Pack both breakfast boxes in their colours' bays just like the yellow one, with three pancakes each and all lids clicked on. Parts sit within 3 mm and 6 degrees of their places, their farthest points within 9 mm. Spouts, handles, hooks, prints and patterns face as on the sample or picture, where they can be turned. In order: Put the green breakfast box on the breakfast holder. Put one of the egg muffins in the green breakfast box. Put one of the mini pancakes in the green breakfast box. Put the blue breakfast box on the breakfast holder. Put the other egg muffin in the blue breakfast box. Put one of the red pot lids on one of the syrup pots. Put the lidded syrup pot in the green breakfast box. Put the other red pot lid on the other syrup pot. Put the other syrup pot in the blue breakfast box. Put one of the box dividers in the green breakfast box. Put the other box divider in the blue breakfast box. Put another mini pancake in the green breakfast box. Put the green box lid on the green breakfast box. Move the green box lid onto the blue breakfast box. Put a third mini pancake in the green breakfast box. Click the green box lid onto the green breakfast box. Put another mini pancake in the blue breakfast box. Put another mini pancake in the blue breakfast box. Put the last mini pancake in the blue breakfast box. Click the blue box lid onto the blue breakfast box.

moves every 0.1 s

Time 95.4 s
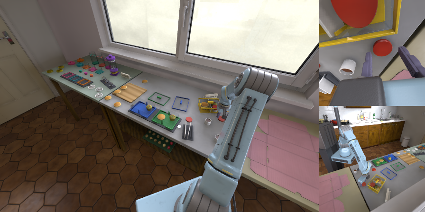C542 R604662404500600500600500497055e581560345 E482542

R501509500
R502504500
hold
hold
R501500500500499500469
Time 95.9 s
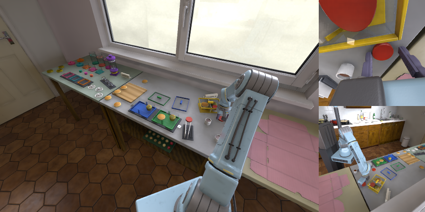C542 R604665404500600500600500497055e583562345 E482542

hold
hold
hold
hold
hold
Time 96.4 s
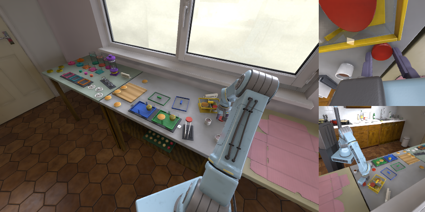C542 R604665404500600500600500497043e583562345 E482542

hold
hold
R499489500500502500500
R498477498499505500500
R494466489496509500500
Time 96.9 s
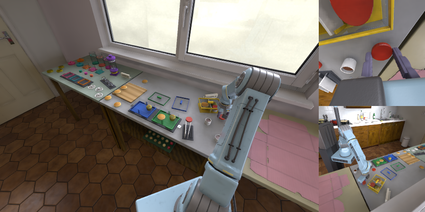C542 R604658403500600499600500492043e581559344 E482542

R489464478494513501500
R483470465494515501500
R479480456493516502500
R476491452493516502500
R475499450493516502500
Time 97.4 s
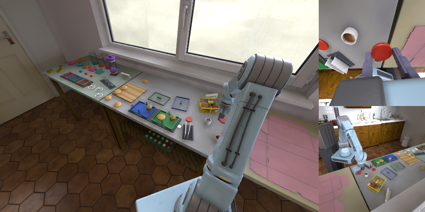C542 R593647382496599488593500464043e572544333 E482542

R475504451494515503500
R478508457494514503500
R485512470496510502500
R491513484498505501500
R497509494499502501500
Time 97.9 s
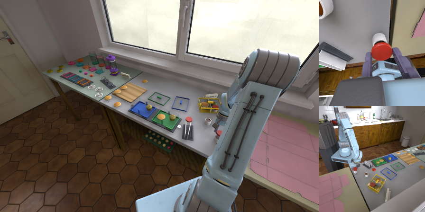C542 R584652366490598483585500448043e568539328 E482542

R499504498
R500502499
hold
R500500500
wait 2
R500503500499501500500
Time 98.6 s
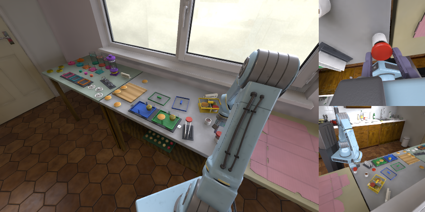C542 R584653366489598483585500448043e569540328 E482542

R500505499
R499508499
R499509500
R500508500
R500504500
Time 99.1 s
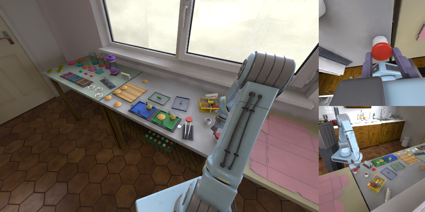C542 R584657365489598482585500447043e570542331 E482542

R499501498
R498501497
R499501497505500497500
R500502499510500494500
R499502499512500493500
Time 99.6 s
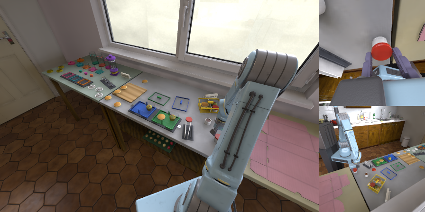C542 R584657364495599491585500447043e568540329 E482542

R499503500511500493500
R500505500507500496500
R500508500
R501510500
R500512500
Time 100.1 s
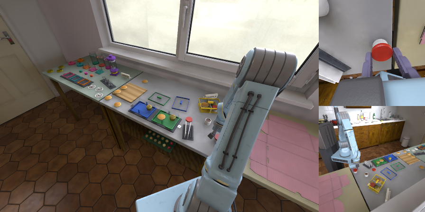C542 R584660365500600500585500447043e566538328 E482542

R500511500
hold
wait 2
R500504500500500501500
R500501500500500501510
R500501500500500501508
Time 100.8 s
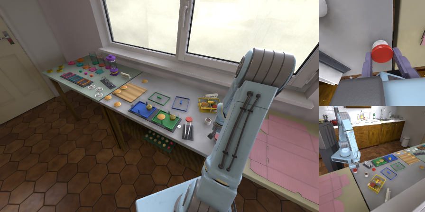C542 R584660364500600500585499447045e566539328 E482542

hold
hold
R500498500
R499492501
R499486501
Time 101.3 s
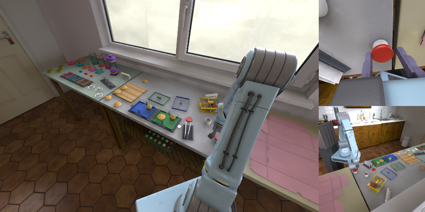C542 R583659365500600500585500447051e566538327 E482542

R505488496
R513494492
R516501491
R513506492
R507511495
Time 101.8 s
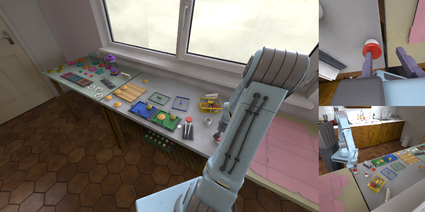C542 R589657361500600500585500447051e569537324 E482542

R502512498
R501515500
R501518500
R500518500
hold
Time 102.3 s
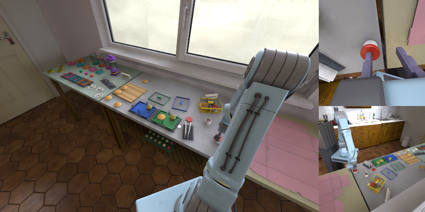C542 R590658362500600501585501447051e570538325 E482542

hold
R501511499
R500504500
R497498502
R493494504
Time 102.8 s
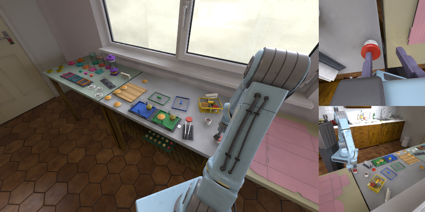C542 R588657362499600500585500447051e569537324 E482542

R487493508
R485498509
R488506508
R494510504
R499508500
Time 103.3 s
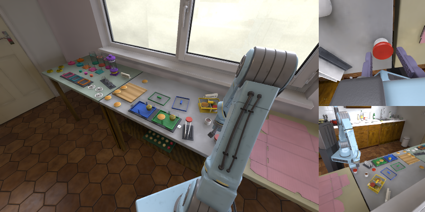C542 R583658365500600499585500447051e565538327 E482542

R501504499
hold
hold
R500500500501500500460
R500500500501500500460
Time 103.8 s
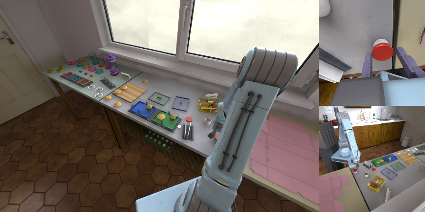C542 R583659365500600500585500447048e566538327 E482542

R500500500500500500460
R500500500500500500460
R500500500500500500490
R500500500500500500490
R500500500500500499490
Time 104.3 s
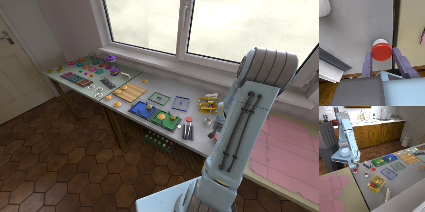C542 R583659365500600500585500447043e566538327 E482542

hold
R500500500500500500500
hold
hold
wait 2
R500490500e500495492
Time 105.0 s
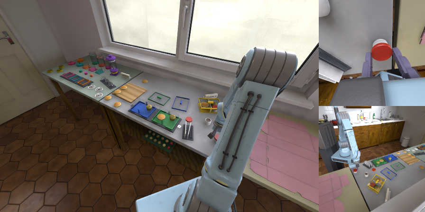C542 R583659365500600500585500447043e566538327 E482542

R499479501500502500500e495490485
R496467502500505500500
R489461505500507500500
R480460509500508500500
R471465514500509500500
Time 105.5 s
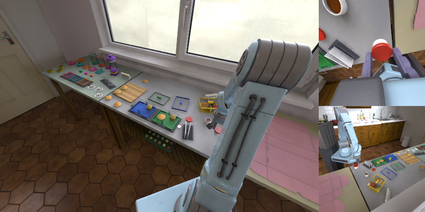C542 R579642367500600501579500439043e558530317 E482542

R463476518499509500500
R458486520500509501500
R455494522500509501500
R454498522500509500500
R454501522500508500500
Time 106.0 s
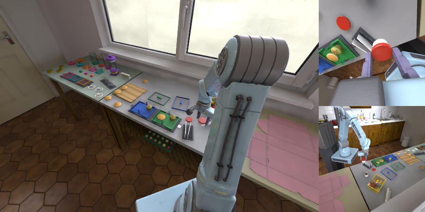C542 R556634378500600500567500426043e546529318 E482542

R455501521500509500500
R454500522500509500500
R453500522500509500500
R454501522500509501500
R456504521500508501500e484511518
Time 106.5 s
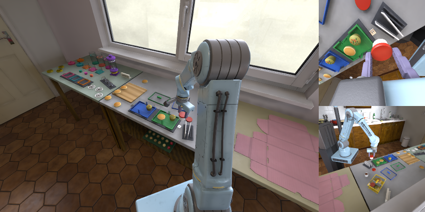C542 R532634389500600500554500416043e536533327 E482542

R458508520500508500500e483512519
R463512518500508500500
R476515511
R489515505501503500500
R498509501
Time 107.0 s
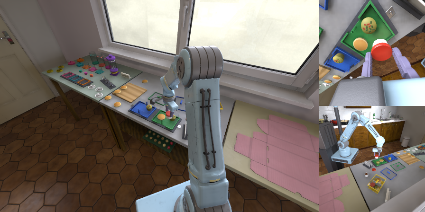C542 R516641397500600500544500410043e528539335 E482542

R499504500500500500500
hold
hold
R500504500
R500509499
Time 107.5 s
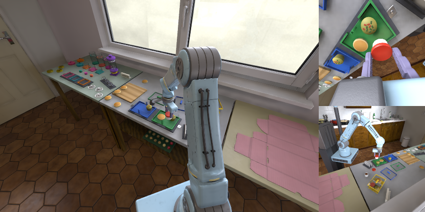C542 R516642397500600500544500410043e528540336 E482542

R500515499501499501500
R500518499
R501520499500500500500
R501519499
R501517498
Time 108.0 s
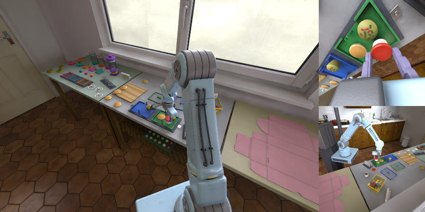C542 R516652397499600500545501411043e527543341 E482542

R501514498
R500509499
R500505500
hold
R500501500500500500510
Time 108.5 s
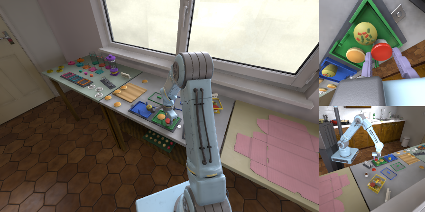C542 R516656396499600500545501410043e527545343 E482542

R500501500500500500503
hold
hold
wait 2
R501496500
R501490500
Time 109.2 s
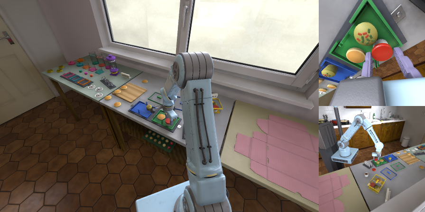C542 R516656396499600500545501411046e527545342 E482542

R500484500
R502480501500500500510
R515479505500497500500
R529481509500493500500
R540487513500491500500
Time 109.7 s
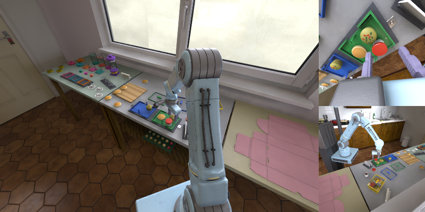C542 R523646398500600501549501413056e531541338 E482542

R545495515500490500500
R548503516500490500500
R545510515500490500500e529511512
R537520512500490500500
R528528509500492500500
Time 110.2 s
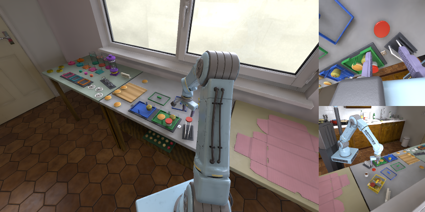C542 R546649406499600500564501424056e545546344 E482542

R515527505500495500500
R506520502501497500500
R500510500
R499504500500500499500
hold
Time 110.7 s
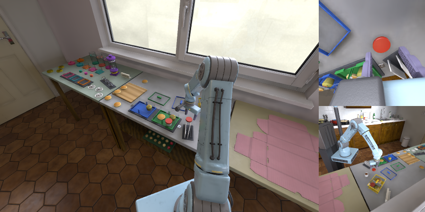C542 R550658407500600501568501427056e548550348 E482542

hold
hold
R500506500
R500513499
R500517499
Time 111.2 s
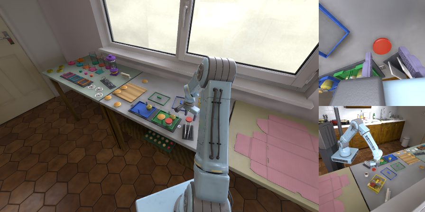C542 R550660407500600501568500427056e548552350 E482542

R500514500
R501509499
R501504499
R501501499
hold
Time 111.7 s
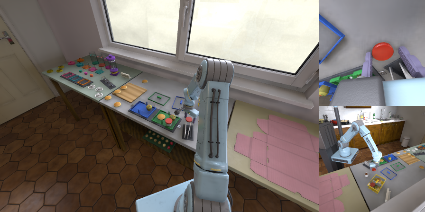C542 R550665407500600501568500427056e548554352 E482542

R500500500500500500469
R500500500
hold
hold
hold
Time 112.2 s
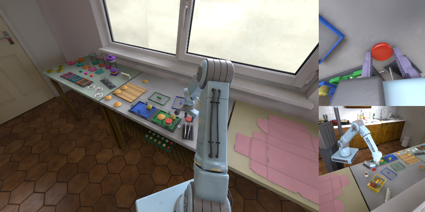C542 R550665407500600501568501427043e549554352 E482542

hold
hold
hold
R501489500499499501500
R502477499498497502500
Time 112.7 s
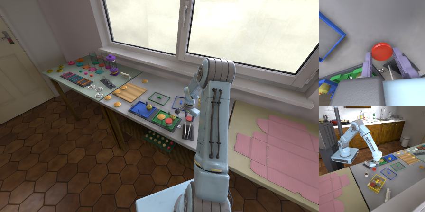C542 R550661406499600500569500428043e549553351 E482542

R511466497497494503500
R522462494495491504500
R536471491494490505500
R546485489493490506500
R550498489493491506500
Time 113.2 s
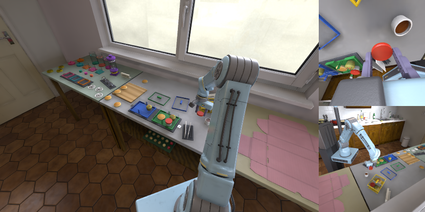C542 R567648402491599489580500440043e560549344 E482542

R547505489494491504500
R531510491496493502500e523511501
R515513494498496501500
R504510497
R501505498
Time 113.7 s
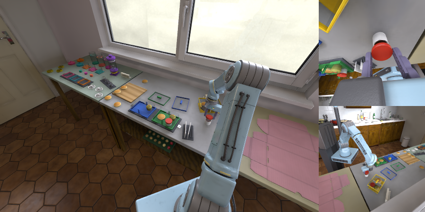C542 R579652399489598483585500447043e571553344 E482542

hold
hold
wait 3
R500502501499500501500
R501505501
R501508501
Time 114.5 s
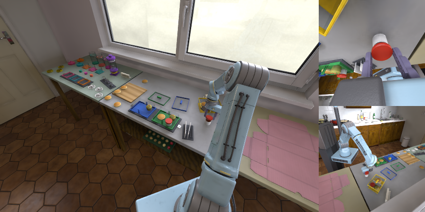C542 R579654399488598482585501447043e571554345 E482542

R500509500
R500507500
R500504500
R499502498
R498502497501500500500
